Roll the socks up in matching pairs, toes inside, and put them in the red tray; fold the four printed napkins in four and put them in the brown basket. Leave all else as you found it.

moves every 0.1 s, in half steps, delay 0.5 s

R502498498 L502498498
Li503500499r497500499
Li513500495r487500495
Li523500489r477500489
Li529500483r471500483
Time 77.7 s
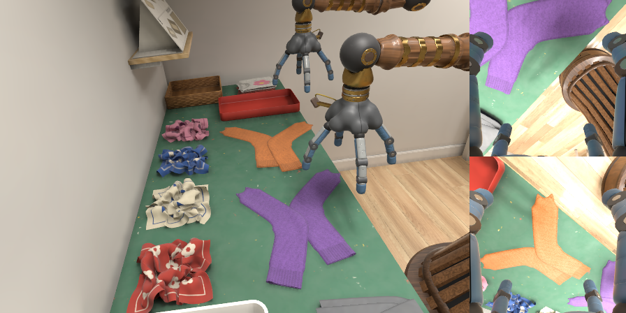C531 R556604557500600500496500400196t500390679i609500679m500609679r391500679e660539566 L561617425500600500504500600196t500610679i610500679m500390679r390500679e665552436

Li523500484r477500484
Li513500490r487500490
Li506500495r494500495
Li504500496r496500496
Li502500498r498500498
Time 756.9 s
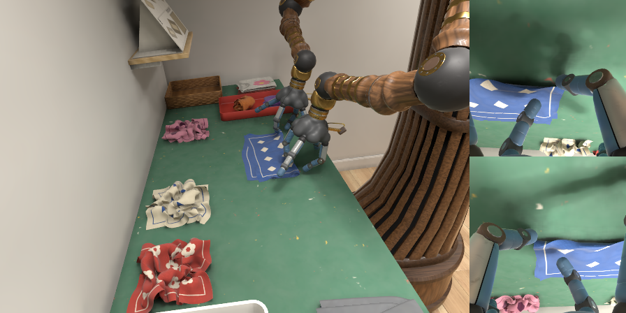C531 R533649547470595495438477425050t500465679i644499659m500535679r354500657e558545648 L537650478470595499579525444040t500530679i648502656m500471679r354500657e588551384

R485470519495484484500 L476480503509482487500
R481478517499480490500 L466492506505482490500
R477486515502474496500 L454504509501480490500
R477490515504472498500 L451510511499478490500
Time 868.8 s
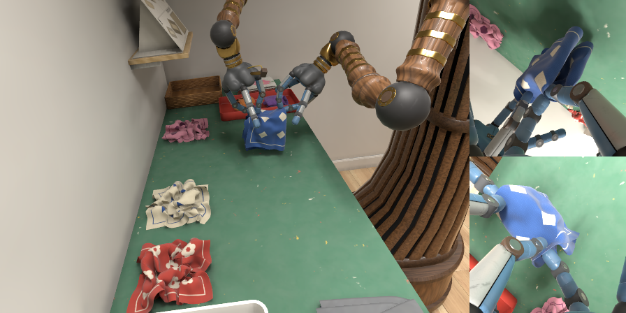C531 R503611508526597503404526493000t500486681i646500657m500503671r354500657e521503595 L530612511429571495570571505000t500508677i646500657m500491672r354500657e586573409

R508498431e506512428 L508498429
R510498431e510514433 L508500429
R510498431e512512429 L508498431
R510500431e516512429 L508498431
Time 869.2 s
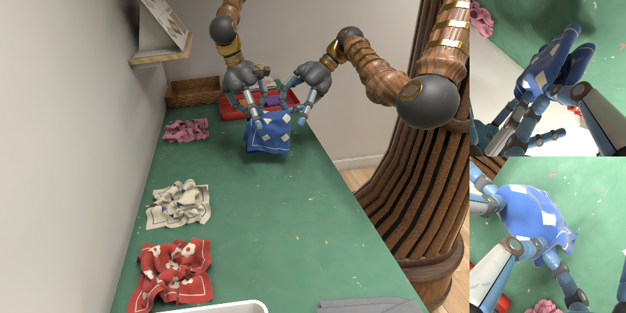C531 R504608493526596503404526493000t500486681i646500657m500503671r354500657e521504581 L531608495429570495570571505000t500508677i646500657m500491672r354500657e592564394

R508498431e518514427 L508498429
R508498437e520512433 L508498435
R506498462e513508453 L506498462
R503498490
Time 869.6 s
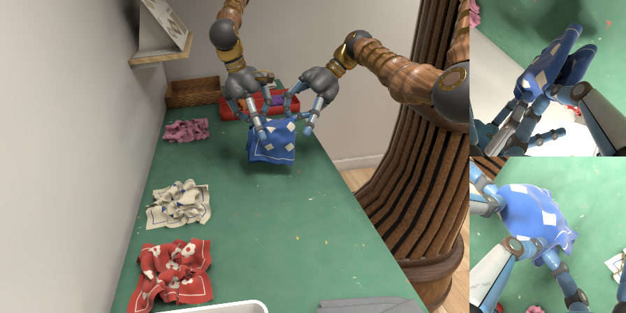C531 R506607477526596503404527493000t500486681i646500657m500503671r354500657e522505566 L533608479429570495570571505000t500508677i646500657m500491672r354500657e601553379

hold
L500498506
hold
R504500502 L502502502
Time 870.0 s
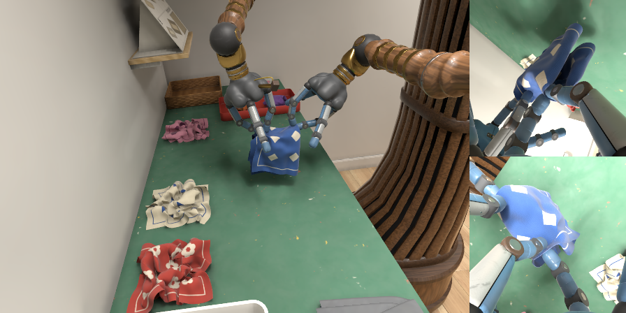C531 R507608462527596503404527493000t500486681i646500657m500503671r354500657e525507552 L534608464429570495570571506000t500508677i646500657m500491672r354500657e610542368

R503510510 L503510510
R501520520 L501520520
R500526526 L500526526
R498526530 L500526528
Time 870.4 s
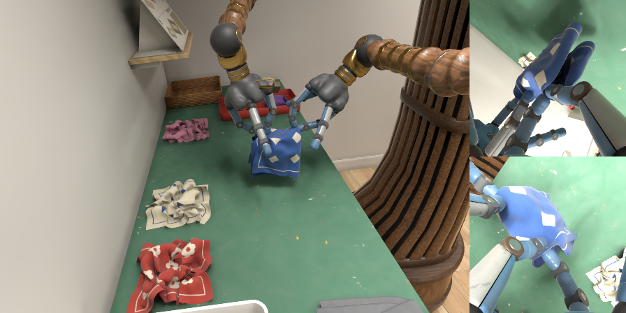C531 R507608462526597502404526493000t500486681i646500657m500503671r354500657e525507553 L534608464429571495571571505000t500508677i646500657m500491672r354500657e609542368

R498520540 L498522538
R499514548e492504535 L499516550e470536538
R497512554e492502539 L499514554
R497512554e495506542 L497512554
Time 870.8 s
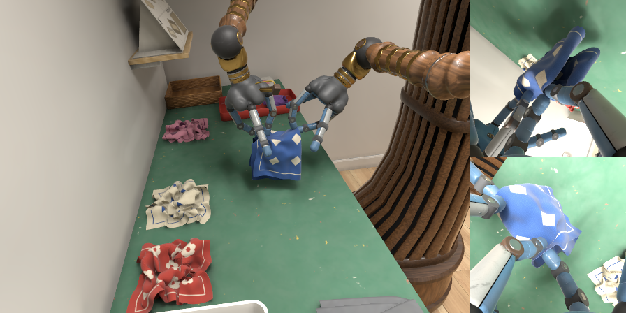C531 R507611464526597502404526492000t500486681i646500657m500503671r354500657e525509555 L534611466429571495570571505000t500508677i646500657m500491672r354500657e608547371

R497514554e494508540 L497512554
R497514554e494504536 L499514554
R497512550 L499514550
R499510548 L497512546
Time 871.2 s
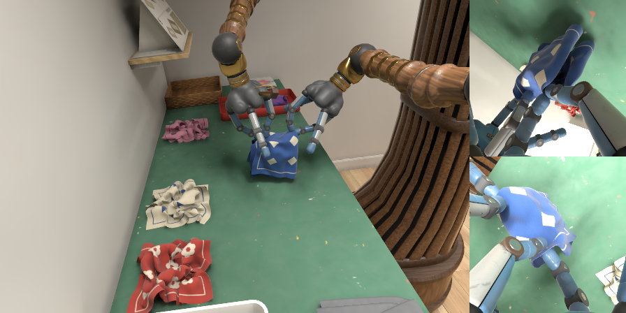C531 R506616473526597502404526492000t500486681i646500657m500503671r354500657e523510564 L533616475429571495570571505000t500508677i646500657m500491672r354500657e603555379

R499512546 L499512546
R497512546 L499512546
R497512546 L499512548
R499512548e500504530 L499512546
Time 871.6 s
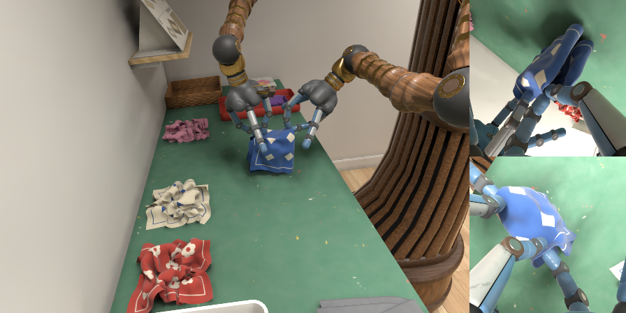C531 R505619484526597502404526492000t500486681i646500657m500503671r354500657e522511574 L532619486430571494571571505000t500508677i646500657m500491672r354500657e598564389

R499514548e500500528 L499512546
R499510542e502504528 L499512544
R500506528 L500508528
hold
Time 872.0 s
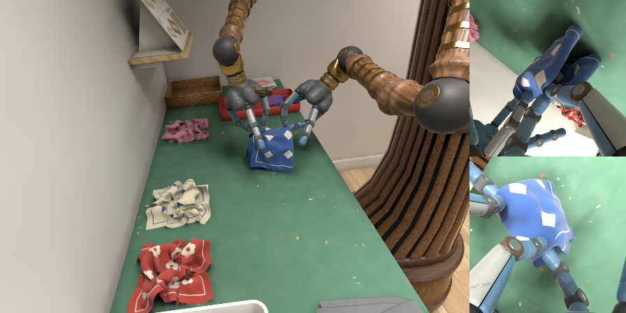C531 R504622494526597502404526493000t500486681i646500657m500503671r354500657e522512583 L531622496430571494570571505000t500508677i646500657m500491672r354500657e595571399

hold
hold
hold
L502498502
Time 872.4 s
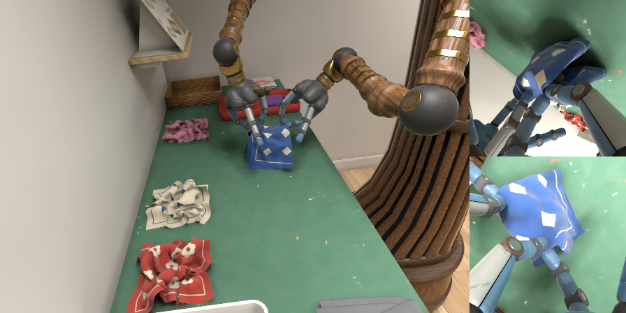C531 R504625504526597502404526492000t500486681i646500657m500503671r354500657e522512590 L531625506430571494571571505000t500508677i646500657m500491672r354500657e594576407

hold
hold
hold
hold
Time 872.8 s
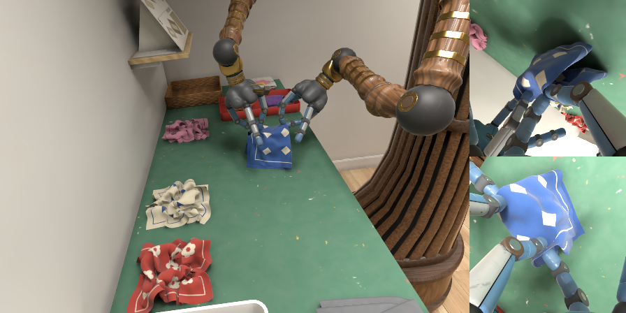C531 R504625504526597502404526492000t500486681i646500657m500503671r354500657e522512590 L531625506429571495570571505000t500508677i646500657m500491672r354500657e594576407

hold
hold
hold
hold
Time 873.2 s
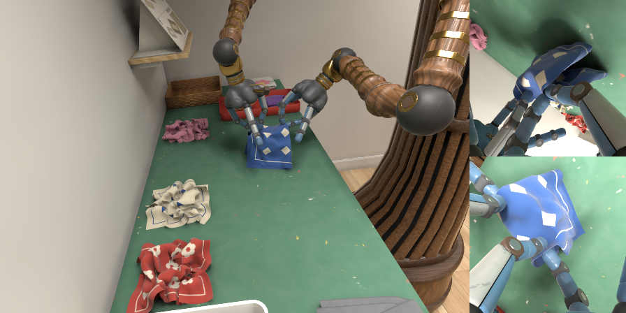C531 R504625504526597502404526493000t500486681i646500657m500503671r354500657e522512590 L531625506429571495570571505000t500508677i646500657m500491672r354500657e594576407

hold
hold
hold
hold
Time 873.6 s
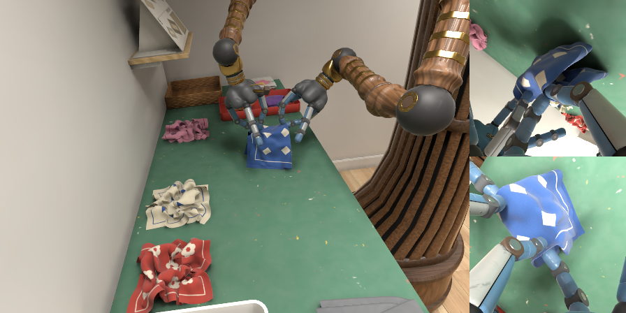C531 R504625504526597502404526493000t500486681i646500657m500503671r354500657e522512590 L531625506429571495570571505000t500508677i646500657m500491672r354500657e594576407

hold
hold
hold
R500502528 L500502528
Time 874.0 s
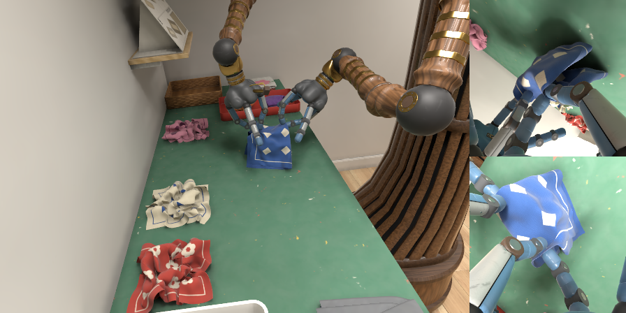C531 R504625504526597502404526493000t500486681i646500657m500503671r354500657e522512590 L531625506429571495570571505000t500508677i646500657m500491672r354500657e594576407

R497506552 L497506552e485526551
R496508564 L498508564e486528561
R494506564 L498508564
R496506560e507498544 L498508560
R497506554e506498538 L497508554
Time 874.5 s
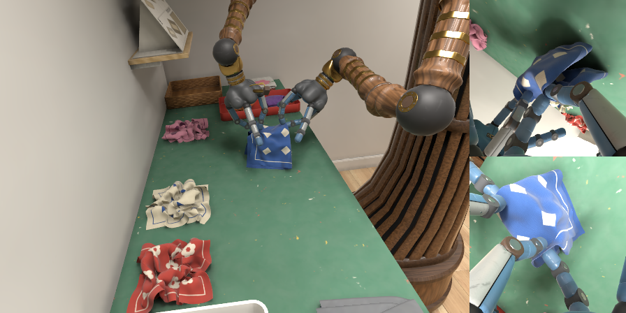C531 R504625504526597502404526492000t500486681i646500657m500503671r354500657e522512592 L530625506429571495570571505000t500508677i646500657m500491672r354500657e593577409

R500502534 L500504534
R501500512
hold
hold
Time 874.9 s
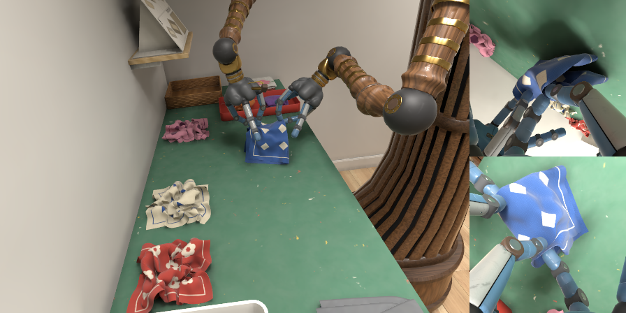C531 R502627518526597502404526492000t500486681i646500657m500503671r354500657e523512603 L529628520430571494571571505000t500508677i646500657m500491672r354500657e592583423

hold
hold
hold
hold
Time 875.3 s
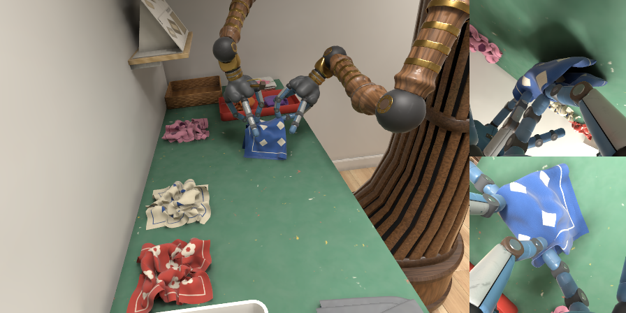C531 R502628524526597502404526492000t500486681i646500657m500503671r354500657e524512606 L529628526430571494571571505000t500508677i646500657m500491672r354500657e592585427

R501510516 L501510516
R500522530 L498522530
R498526538 L498526538
R498526538 L500524538
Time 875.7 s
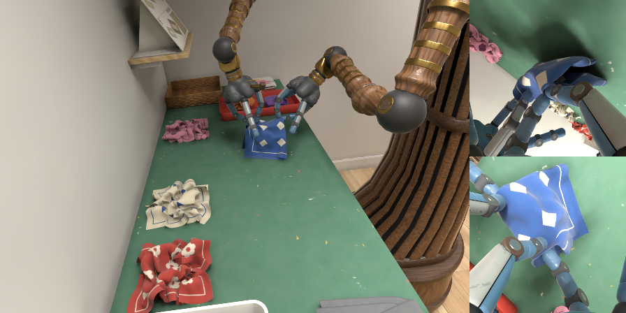C531 R502628524526597502404526492000t500486681i646500657m500503671r354500657e524512606 L529628526429571495570571505000t500508677i646500657m500491672r354500657e592585427

R498526538e507512518 L500526538
R498524536e505510514 L498526534
R498524534e507512514 L500526534
R500524534 L500524534
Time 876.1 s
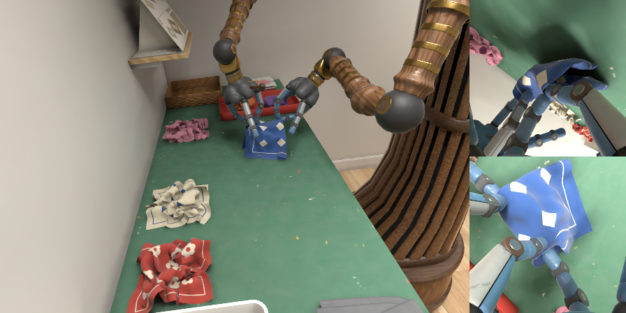C531 R502631528526597502404526493000t500486681i646500657m500503671r354500657e525514610 L529632530430571494571571505000t500508677i646500657m500491672r354500657e593587433

R500524532 L500522532
R500522528 L500520528
R499518524 L500520526e497504524
R499518524 L501520524
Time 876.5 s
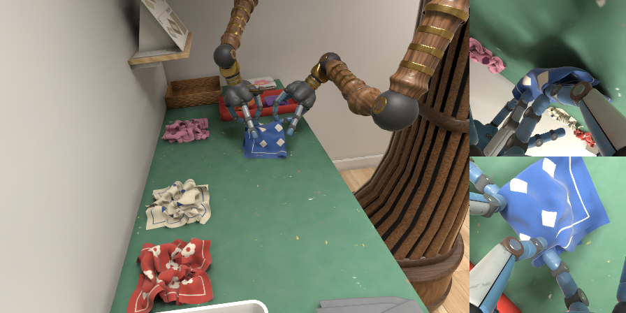C531 R501637537526597502404526492000t500486681i646500657m500503671r354500657e527516614 L528638539430571494571571505000t500508677i646500657m500491672r354500657e594591441

R499520524 L501520524
R500520526 L499518524
R500514526e504506508 L500514526
R500508526 L500508526
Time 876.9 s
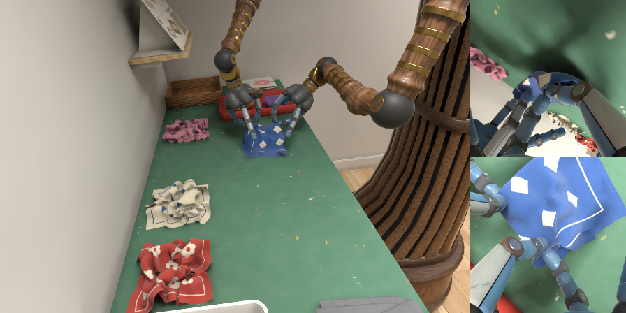C531 R500643544526596502404526492000t500486681i646500657m500503671r354500657e529519618 L527643546430571494571571505000t500508677i646500657m500491672r354500657e595592448

R500504526 L500504526
R501504524 L501504524
R501500514 L503502516
hold
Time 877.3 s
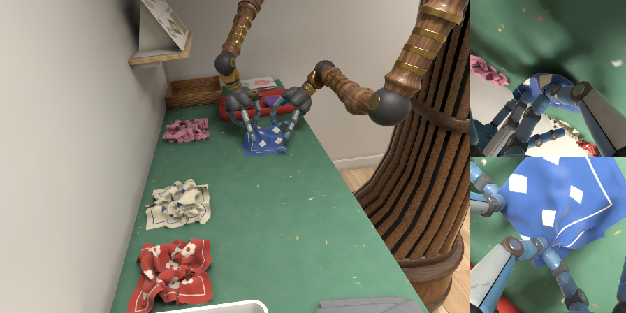C531 R500647550526596502404526492000t500486681i646500657m500503671r354500657e531521620 L527648551430571494571571505000t500508677i646500657m500491672r354500657e596593454

R502498498
hold
hold
hold
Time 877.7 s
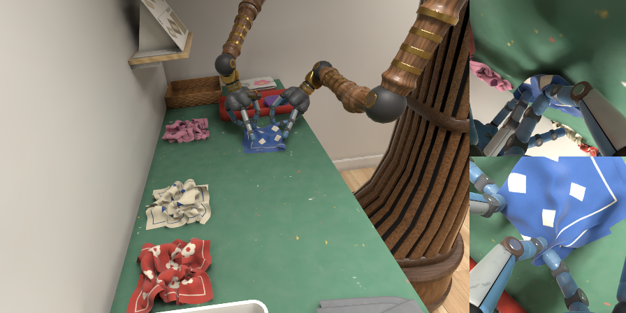C531 R499649555526597502404526492000t500486681i646500657m500503671r354500657e532522624 L527649557430571494571571505000t500508677i646500657m500491672r354500657e596594459

hold
L502498498
hold
hold
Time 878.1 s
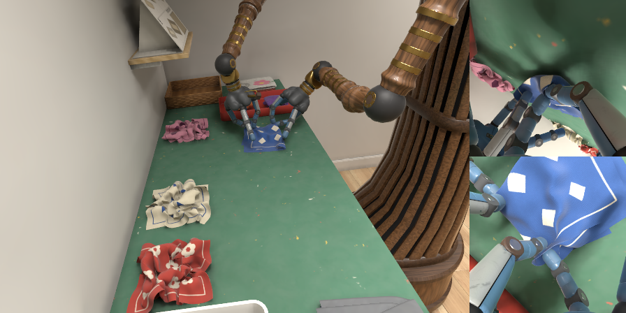C531 R499649555526597502404526492000t500486681i646500657m500503671r354500657e532522624 L527649557429571495570571505000t500508677i646500657m500491672r354500657e596594459

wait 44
R502506500504500500500 L502500500502500500500
R502514502508500502500 L502500502504500500500
R502516500510500501500 L502500502504500500500
R502516500510500501500 L500498502504500502500
R502516500510498501500 L500500500506500502500
R500514504510498501500e492504468 L502500502
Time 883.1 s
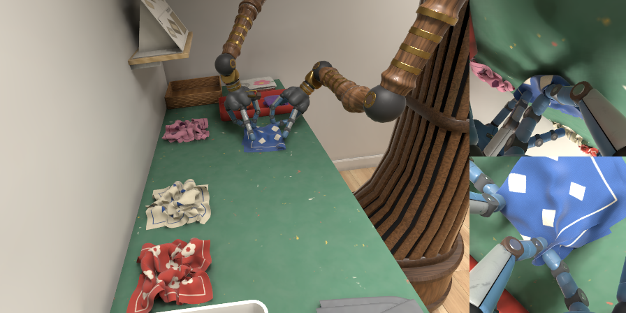C531 R499649556526597502404526493000t500486681i646500657m500503671r354500657e532522623 L527649557429571495570571505000t500508677i646500657m500491672r354500657e596594459

R501508510506500502500 L501498510502500500500
R501502518 L501498520
R501500524 L501500524
R500498526 L499498524e483496519
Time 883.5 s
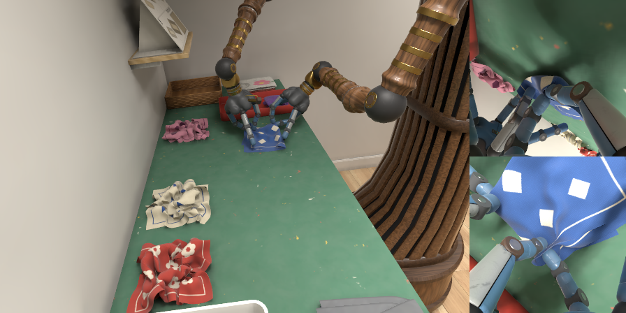C531 R499653556526596509404526494000t500486681i646500657m500503671r354500657e530524618 L526650558429571497570571508000t500508677i646500657m500491672r354500657e597594458

R500498526 L497498522e481494519
R499500524 L499498522
R499500524 L501498522
R499500524 L501498520
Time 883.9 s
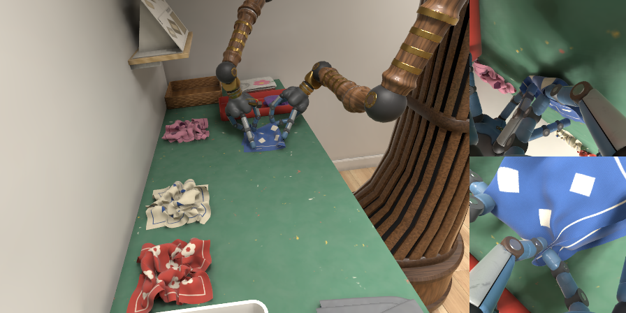C531 R499655559525596513404526495000t500485681i646500657m500503671r355500658e530523617 L526650561429571498570570509000t500508677i646500657m500491672r354500657e597594462

R499500518 L501498512
hold
hold
hold
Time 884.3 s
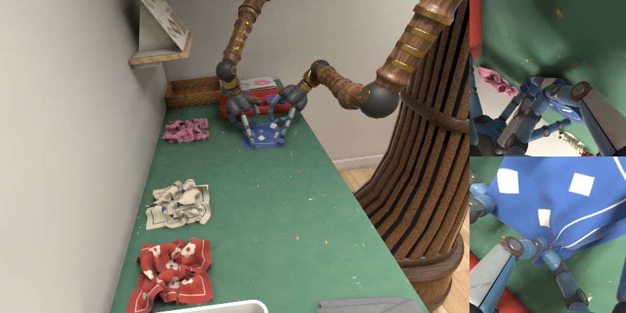C531 R499655564525596514404526495000t500485681i646500657m500503671r356499659e531523621 L526650567429571497570570509000t500508677i646500657m500491672r354500657e594593467

hold
hold
hold
hold
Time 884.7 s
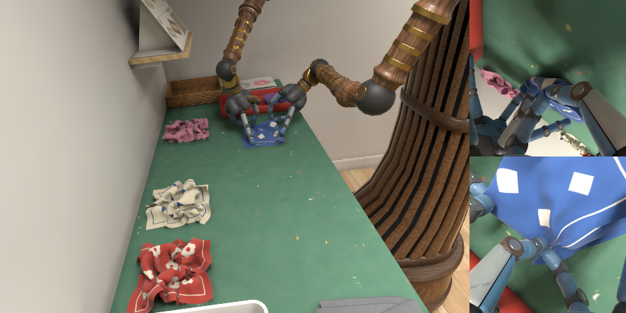C531 R498654567525596514403526495000t500485681i646500657m500503671r358499660e531522622 L526650569429571498570570509000t500508677i646500657m500491672r354500657e593592468

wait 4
R502498504t500497498m501517509r499502499 Lt500513502m500487508
R502496502t500490497m501526510r498502499 Lt500519501m500482509
Rt500489497m501529510 Lt500520501m500479509
R500496500t500493500m500517505r496502497 Lt500507500m500493502
R500496500t500499501m500513504r493501494 L502500500t500503502m500501499
R500498500t500503500i498500501m500497499r496500496e498498496
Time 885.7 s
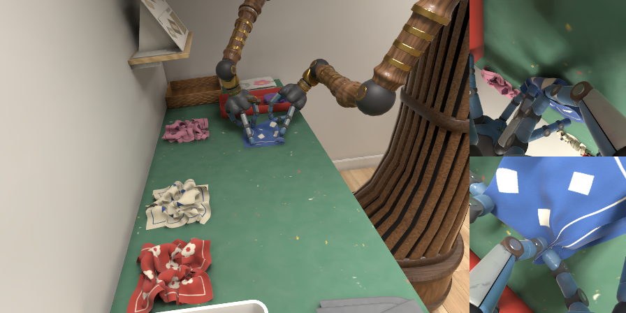C531 R499654567525596514403526495000t500486680i646500657m500504671r358499661e531522622 L526650569429571498570570509000t500510677i646500657m500491672r354500657e593592468

R502498498t500511494i495500504m500482491r503500503e498496496 Lt500502503
R502496496t500517490i492500506m500471484r507500506e500502498
Rt500512493i492500506m500479488r508500506
Rt500501500i492500506m500497499r510500508
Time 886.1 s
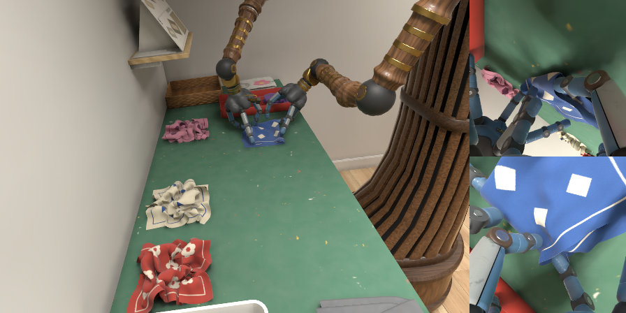C531 R499653567525596514403526495029t500476678i646500657m500524679r356501659e532522623 L526649569429571498570570509030t500523677i646500657m500474680r354500657e593592468

Rt500495504i492500506m500507505r510500507 Lm500501500
Rt500494504i492500505
Ri492500505m500508505r501500500
Rt500495503i513500491m500512505r482500486 Lt500504503
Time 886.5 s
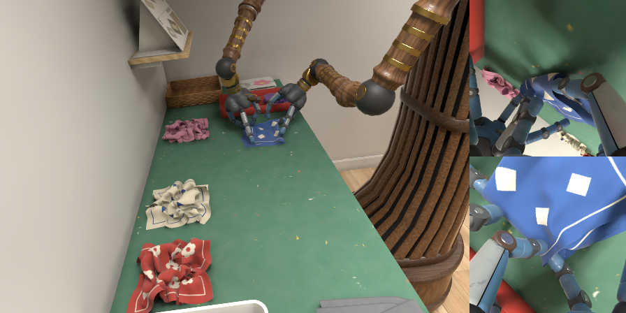C531 R498653567525596513403526495000t500487672i639500663m500506670r361500664e531521623 L526649569429571498570570509026t500522678i646500657m500476679r354500657e593592468

R502498496t500496502i514500490r479500484
Rt500497502i513500490
Ri506500495 Lt500505502
Ri504500497r495500496
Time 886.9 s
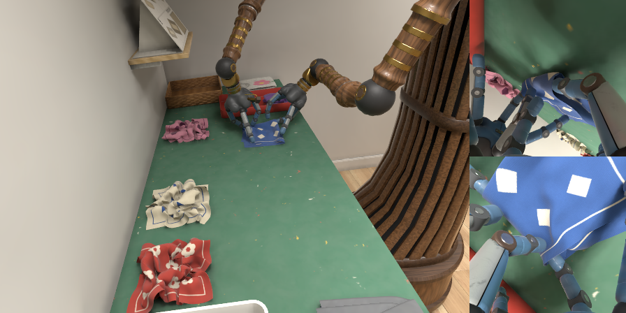C531 R498653567525596513404526495012t500482676i629500670m500513675r375500674e531521623 L526649569429571498570570509025t500522678i646500657m500477679r354500657e593592468

Rr495500496 Lt500505501
hold
R502490498t500494500m500506501 L508494500
R500478498t500493500m500507501 L520482501t500505502
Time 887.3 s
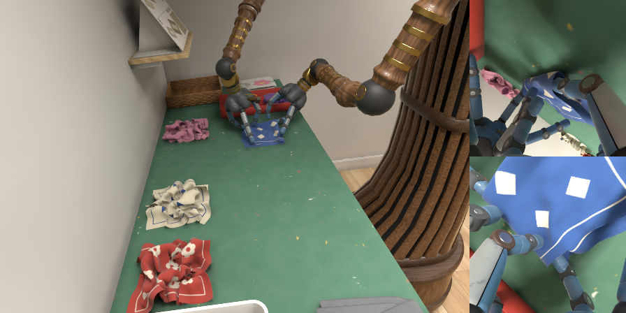C531 R498653566525596513404526495025t500478679i644500659m500522678r358500661e531521622 L526649569429571498570570509025t500522680i646500657m500477679r354500657e593592468

R498470498m500506500 L530472500
R498466498 L534468500t500499500
R498466498 L534470500t500497499e502500500
R498468498 L532470502t500496499
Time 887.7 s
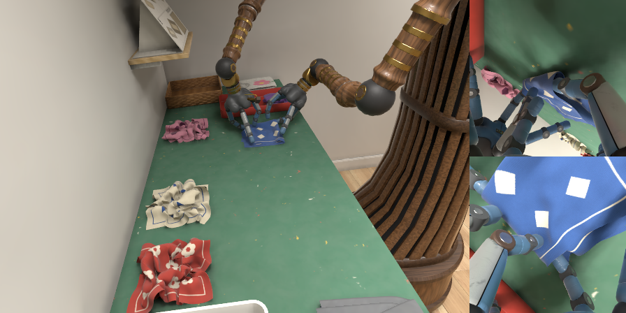C531 R498652566525596513404526495028t500476679i646500657m500523679r355500659e531521623 L526649569429571498570570509027t500524679i646500657m500477679r354500657e593592468

R500472500500498500500 L525468484500500498500t500498499e489496485
R502478500498496502500 L521468453502500492500t500499499e465486454
R504480500496494504500e501482510 L518470427499500486500e450474431
R504480500496492504500 L517470415499500484500e467478426
